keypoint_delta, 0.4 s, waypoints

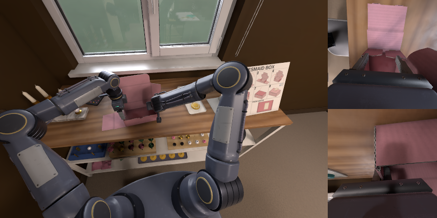R -60 590 524, -17 76 62, -97 -1 -25, 6. L -238 547 438, 1 100 -1, -24 1 97, 80. Base. Head -14 50. Camera 624, 0 77 64, 100 0 0

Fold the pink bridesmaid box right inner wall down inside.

R500501501506499501497500498 L500512499497499507500500498 B500500500
